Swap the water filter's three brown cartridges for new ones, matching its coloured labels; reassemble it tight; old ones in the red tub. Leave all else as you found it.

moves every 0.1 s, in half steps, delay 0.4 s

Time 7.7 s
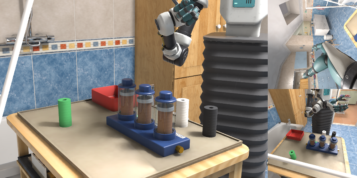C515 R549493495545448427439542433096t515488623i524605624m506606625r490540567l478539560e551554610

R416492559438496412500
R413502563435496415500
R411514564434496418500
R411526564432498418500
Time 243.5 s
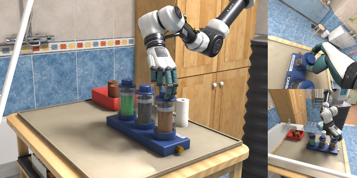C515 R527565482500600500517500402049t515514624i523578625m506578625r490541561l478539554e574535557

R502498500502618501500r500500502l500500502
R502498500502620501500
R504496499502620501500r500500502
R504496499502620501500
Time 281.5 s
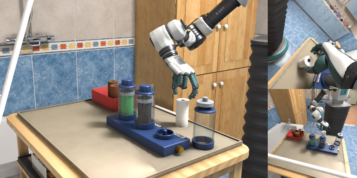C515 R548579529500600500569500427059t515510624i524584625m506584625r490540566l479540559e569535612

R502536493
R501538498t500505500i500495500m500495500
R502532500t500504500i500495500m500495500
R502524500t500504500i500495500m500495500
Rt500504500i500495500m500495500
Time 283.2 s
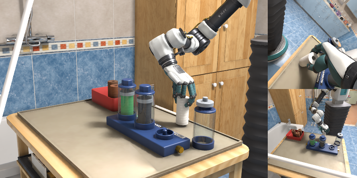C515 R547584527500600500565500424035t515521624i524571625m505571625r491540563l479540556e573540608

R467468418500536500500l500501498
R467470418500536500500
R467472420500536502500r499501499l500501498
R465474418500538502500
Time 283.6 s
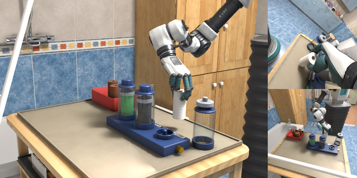C515 R542577516500600500549500413035t514521624i524571625m506571625r491540560l479540554e573542599

R467480420500536502500
R471490425499532502500r500501499l500501499
R477502442499526502500
R487514466499520502500
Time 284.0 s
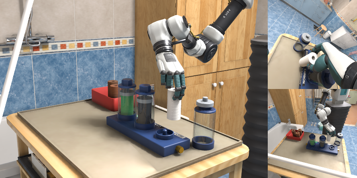C515 R534571497501600500522500403035t515521624i524571625m506571625r490540558l479541552e576544574

R494514485500512502500r500502499
R500508498
hold
hold
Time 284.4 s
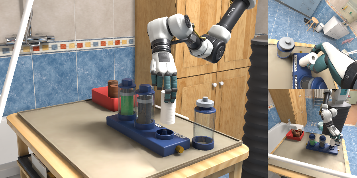C515 R528570484501600500503500400035t515521624i524571625m506571625r490541557l478542551e579542563

hold
R501506498498500500500
R499516496498500499500
R497526497
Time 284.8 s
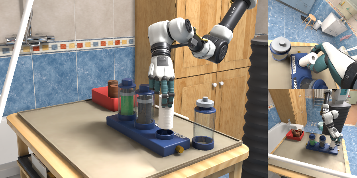C515 R527572482500600501498501400035t515521624i524571625m506571625r490543556l478542551e580542561

R500526498
R502528500
R504534501
R504534501
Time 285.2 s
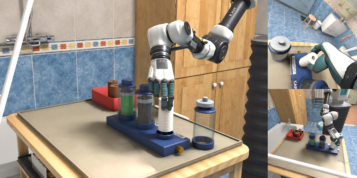C515 R526576482501600500498500400035t515521624i524571625m506571625r490543556l478542551e580542561

R504532501
R504524501
R504518501t506541483i497478493m500482493
R502510501t505541484i497479494m500481493
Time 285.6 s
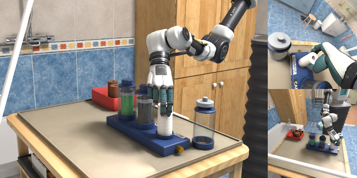C515 R526580482500600499498499400035t515521624i524571625m506571625r490543556l478542551e580542560

R502502500
R504496499
R504492499
hold
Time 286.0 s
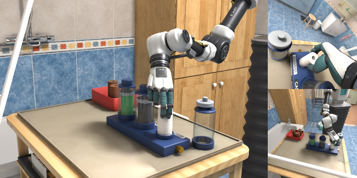C515 R526581482500600499498499400035t515521624i524571625m506570625r490543556l478542551e581542560

hold
R504496501t503532490i498484496m499485495
Rt501511498i499494499m500495499
Rt500499500i500501500m500501500
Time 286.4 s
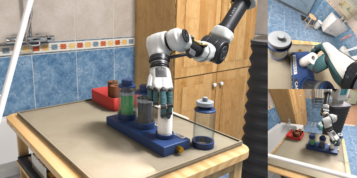C515 R526581482501600500498500400035t515521624i524571625m507570625r490543556l478542551e581542561

Rt500497500i500503500m500503500
R502494500t500496500i500505500m500505500
R502492501t500498500i500503500m500503500r500499502l500499501
R502480501t500493500i499508500m500508500r500498504l500498504
R502466501t500490500i499511500m500511500r500499503l500499503
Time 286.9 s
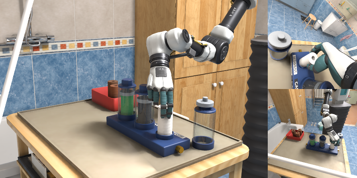C515 R526580482501600499498499400038t515518624i525572626m506572625r490543556l478542551e581543561

R504444501t500492500r500499507l501499505
R511432501l501499503
R530432503l500500502
R550442504r500500502l500500502
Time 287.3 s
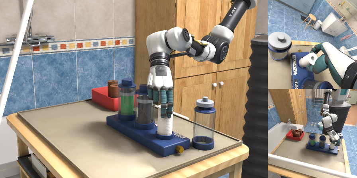C515 R526578482501600500498500400050t515513624i524579626m506579625r490541559l478540553e580542561

R580464505r500500502
R600480505
R607492508502500501500l500500501
R597496506l500500501
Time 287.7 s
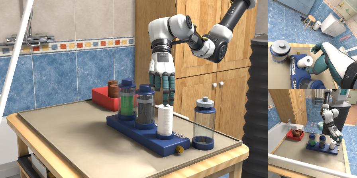C515 R528568482501600499498499400064t514507624i524586626m506586625r490541564l479540556e580542561

R576500505
R550500504
R525498502l501499501
hold
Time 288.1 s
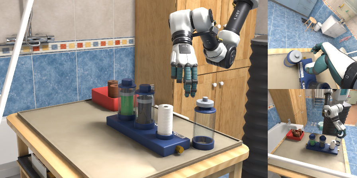C515 R546563483500600500498500400064t514507624i524586626m506586625r490541566l478540558e591549561

hold
hold
hold
R504510499
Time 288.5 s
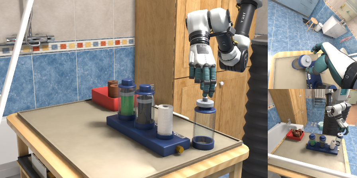C515 R557563484500600500498500400064t514507624i524586626m506586625r490541566l479539559e602552560

R504524499
R504536501
R502536501t501505500i500496500m500495500
R502532501
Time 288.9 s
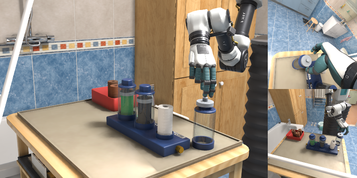C515 R557563484500600500498500400064t514507624i524586626m506586625r490541566l479539560e602552560

R502522500t500505500i500496500m500495500
Rt500505500i500495500m500495500
Rt500504500m500495500
Rt500504500i500495500m500495500
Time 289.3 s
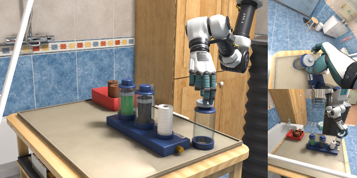C515 R557570484500600500498500400063t515508624i524586626m506585625r490541566l479539560e603553562

Rt500499500i500495500m500495500
Ri500495500m500500499
R502498501t500508499i500497499m500497499
R502496501t502525496i499492498m500491497r500500497l500500498
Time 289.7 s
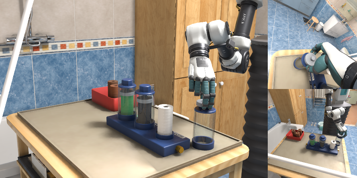C515 R557573484500600500498500400050t515514624i524580626m506578625r490541566l479539560e604554562

R502488501t503538490i498485497m500484495l500500497
R502476500t503539489i498482496m499482494l501500497
R498466499i498479496m499480494r500500497l501501497
R487464499
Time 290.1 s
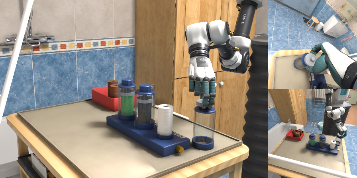C515 R557573484500600500498500400048t515513624i524576625m506576625r490541566l479539560e604554563

R467472498t503538488r500500497l500500498
R443482496r499500497l500500498
R420496494
R408508495r500501497l500501498
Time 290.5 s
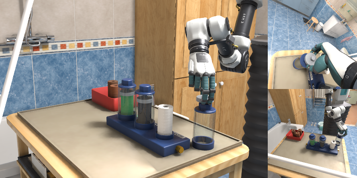C515 R557569484500600500498500400044t515516624i524576625m505575625r491540562l480539556e603553562

R408514497498502500500
R418514496
R441510496r499501498l500501499
R462504497
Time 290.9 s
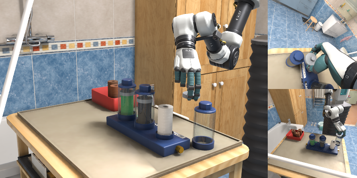C515 R544567483500600501498501400044t515516624i524576626m505575625r490540559l479540553e592549561

R483500498
R496498501
hold
hold
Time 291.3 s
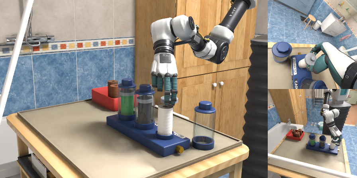C515 R528570482501600500497500400044t515516624i524576626m505575625r490542557l479541552e581543561

hold
hold
hold
hold
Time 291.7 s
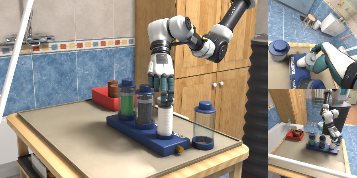C515 R527570482500600500497500400044t515516624i524576626m505575625r490542556l478541551e579541560

hold
R504504501
R506512500
R504518501
R504516499
R502514500
R504512501
R504514501
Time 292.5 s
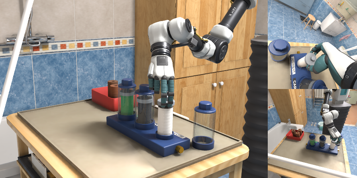C515 R527572482500600500497500400044t515516624i524576626m505575625r490542556l478541551e580542560

R504516501
R502516501
hold
R502506501
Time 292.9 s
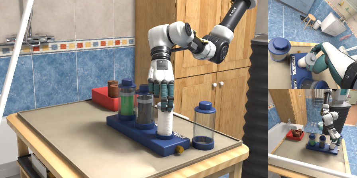C515 R527576482500600500497500400044t515516624i524576626m505575625r490542556l478541551e581542561

R502500501
R502496501
R502492501
hold
hold
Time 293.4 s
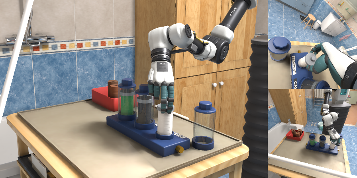C515 R527576482499600499497499400044t515516624i524576626m505575625r490542556l478541551e581542561

hold
hold
Rt501520496i498490498m501490497
R504496501t500499500i500499500m500499500
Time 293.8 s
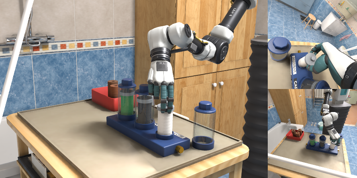C515 R527576482500600500497500400044t515516624i524576626m505575625r490542556l478541551e581542561

Rt500498500i500502500m500502500
R502494501t500497500i500504500m499504500
R502494501t500491500i500510500m500511500r500499502l500499502
R502490500i500510500m501511500l500499504
R504480499t500496500i500505500m501505500r500499506l500499503
R504468499t501506500i500497500m501495500r500499508l501499506
R504454501500494500500t501506500i500497500m501495500l501499505
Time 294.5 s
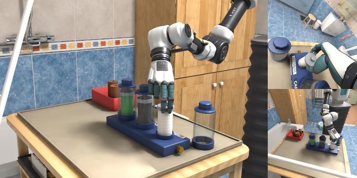C515 R527576482500600500497500400054t515511624i524581626m505580625r490542557l478541552e581542561

R511446503500490500500t500505500i500496500m500495500
R532452502500484500500t500501500i499500500m500499500
R555468505500482500500t500510499i499496499m500495499r500500499l500500499
R584488505502476500500t500502500i500497500m500499500r501500500l501500500
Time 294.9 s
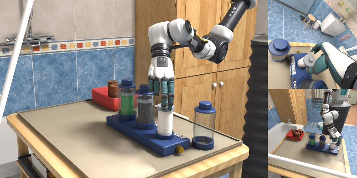C515 R527571482500600500498500400057t515511625i524584626m506582625r490540565l479539558e580541560

R600500505502472500500t501513498i500493499m500493498r500500499l500500499
R603510507500470500500t500496500i501500500m500502500r500500501l500500501
R595512507500474500500t500496500i500501500
R573510504500480500500m500504501
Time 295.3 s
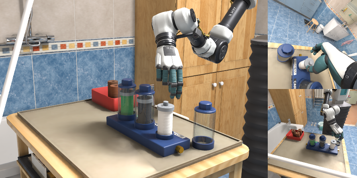C515 R536564482500600500511500401048t515517624i523581625m506579625r490540565l479539559e582543561

R550504502500486498500
R525500502
hold
hold
